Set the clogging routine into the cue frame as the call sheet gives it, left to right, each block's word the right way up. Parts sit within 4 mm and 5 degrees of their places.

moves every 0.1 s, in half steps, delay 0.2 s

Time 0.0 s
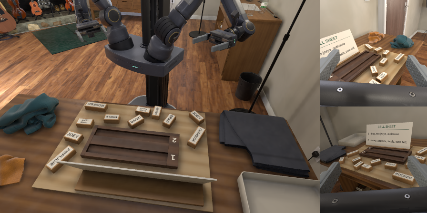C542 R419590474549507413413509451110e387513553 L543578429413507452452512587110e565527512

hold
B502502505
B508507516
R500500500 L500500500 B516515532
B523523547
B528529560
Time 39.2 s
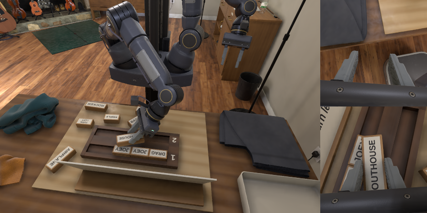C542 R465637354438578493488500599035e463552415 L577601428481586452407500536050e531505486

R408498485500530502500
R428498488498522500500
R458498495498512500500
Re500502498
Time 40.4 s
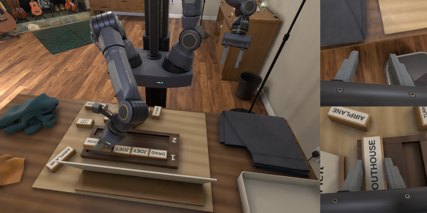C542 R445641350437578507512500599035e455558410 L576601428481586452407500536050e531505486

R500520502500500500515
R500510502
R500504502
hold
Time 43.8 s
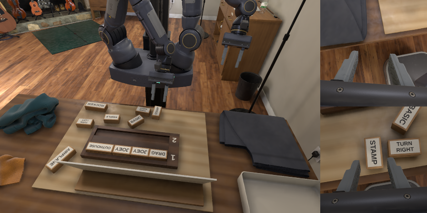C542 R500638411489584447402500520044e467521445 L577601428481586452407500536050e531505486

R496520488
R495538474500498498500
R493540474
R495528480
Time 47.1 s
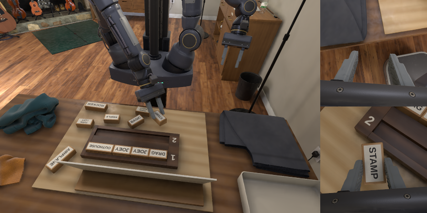C542 R500637382538580454422500437035e441524432 L576601428481586452407500536050e531505486

R501498468500460500500
R501498468500460500500
R501500468502460502500
R503500468502460502500
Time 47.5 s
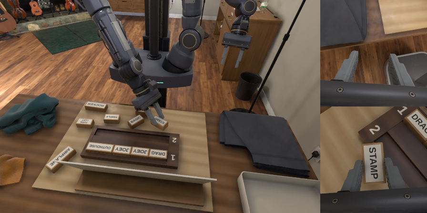C542 R501637374550581468447500415035e437528428 L576601428481586452407500536050e531505486

R503500470502460504500
R501500468502460504500
R501500470502462506500e507532472
R501502474500466504500e505532472
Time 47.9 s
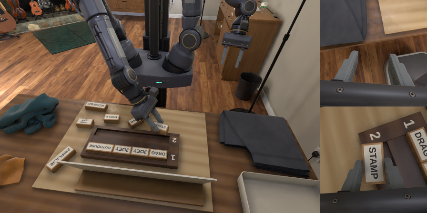C542 R501637368554582483469500405035e439533424 L576601428481586452407500536050e531505486

R503500480500474504500e507524480
R500498490500486502500
R500498498
hold
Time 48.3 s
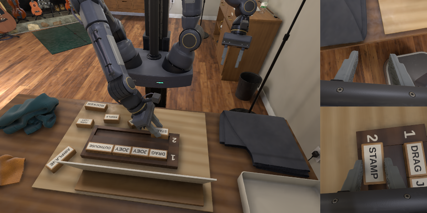C542 R502638364554584494488500401035e440538420 L576601428481586452407500536050e531505486

hold
R500508502
R502518502500498500500
R502528502
R502530502
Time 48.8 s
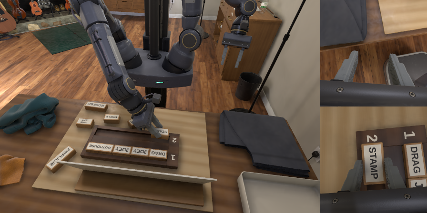C542 R502639364554584494488500401035e440539419 L576601428481586452407500536050e531505486

R502526502
R502518502500500500510
R502510502500500500509
R500504502
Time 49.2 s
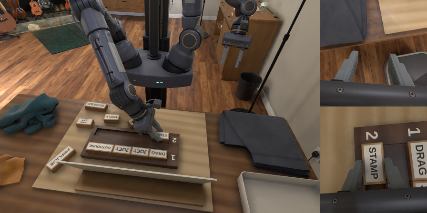C542 R502645364554584494489500401035e440542416 L576601428481586452407500536050e531505486

hold
hold
hold
hold
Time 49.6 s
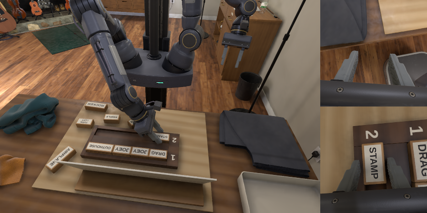C542 R503646364554584494489500401044e440543416 L576601428481586452407500536050e531505486

hold
R490468500498506498506
R478442497498514496500
R460446495498526494500
R446472492498534492500
R438490492498538490500
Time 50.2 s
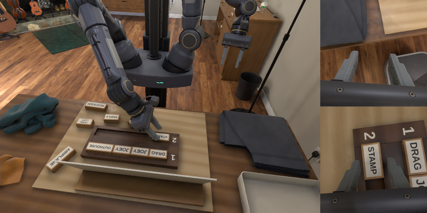C542 R499638363555583488479500402045e437537420 L576601428481586452407500536050e531505486

R438494490496540490500
R440496492496540492500
R440496492494540494500
R442496492494538494500
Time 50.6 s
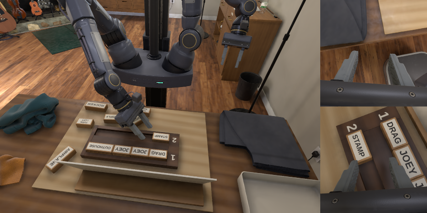C542 R485636361554578469450500413050e426534424 L576601428481586452407500536050e531505486

R438496492496540494500
R438496490496540494500
R438498490496540496500
R438498490494540496500
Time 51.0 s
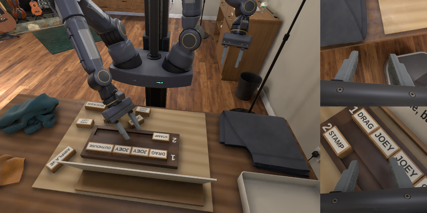C542 R472636359546575452428500431050e415533428 L576601428481586452407500536050e531505486

R442498492496540498500
R440498492496540498500
R440498492496540498500
R438500492498540500500
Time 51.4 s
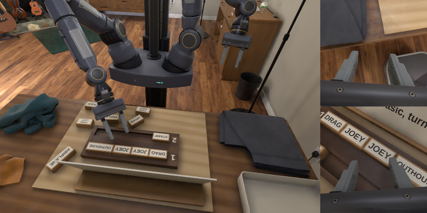C542 R461635357533573440413500451050e405536431 L576601428481586452407500536050e531505486

R438500490498540500500
R440498490500540500500e502494504
R438500490500540500500e508492500
R440500490502540502500e514492498
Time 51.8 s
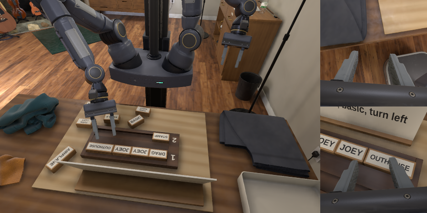C542 R449636355516572433403500478050e402537432 L576601428481586452407500536050e531505486

R438502492502540502500e512496496
R440502492504540500500e514496496
R440500490504540500500
R440502490506540500500
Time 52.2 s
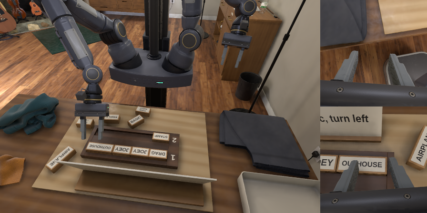C542 R436636352496573432400500506050e404535432 L576601428481586452407500536050e531505486

R440504492506540500500
R440502492506540498500
R442502492506540498500
R448502492506534498500
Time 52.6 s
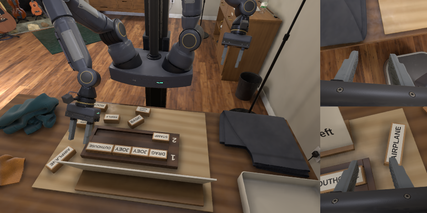C542 R422637350476577440407500537050e407535430 L576601428481586452407500536050e531505486

R462502495504526498500
R476500497502516498500
hold
hold
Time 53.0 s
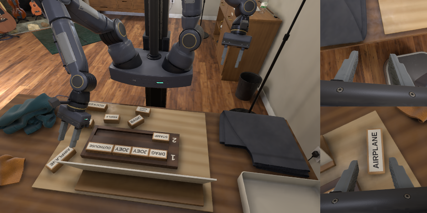C542 R416638349468578447414500551050e407537429 L576601428481586452407500536050e531505486

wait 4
R502498502
hold
hold
hold
R488522486
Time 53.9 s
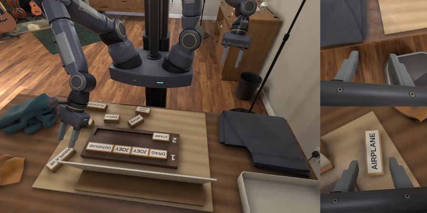C542 R416638349468578447414500552050e407537429 L576601428481586452407500536050e531505486

R479546469
R477556463
R481544471498500500460
R489526484498498500460
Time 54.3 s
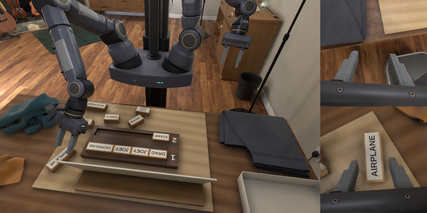C542 R413645344468579447414500552050e407543424 L576601428481586452407500536050e531505486

R494510494500500500460
R500500498500500500460
R500500500500500500490
R500500502500500500490
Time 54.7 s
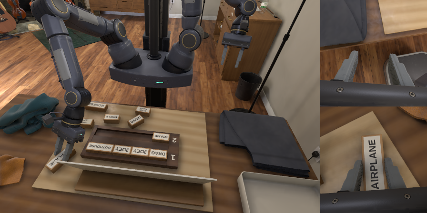C542 R411649341468578447414500551035e406547422 L576601428481586452407500536050e531505486

R500500502500500500490
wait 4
R500476502
R504454504500502500500
R526438511498512500500
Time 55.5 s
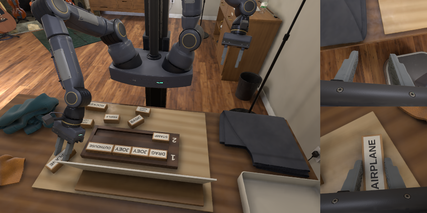C542 R411648341468578447414500551035e406546422 L576601428481586452407500536050e531505486

R551444520500522500500
R571462524500532500500
R579482529500538500500
R579496531500538502500
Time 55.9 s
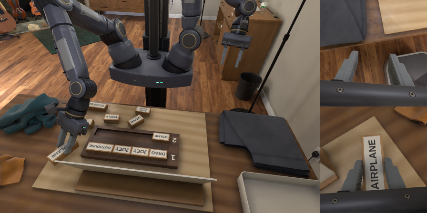C542 R422637345460578453424500565035e412540424 L576601428482586452407500536050e531505486

R583498531500538502500
R583498533500538500500
R583498533500540500500
R581498531500540500500
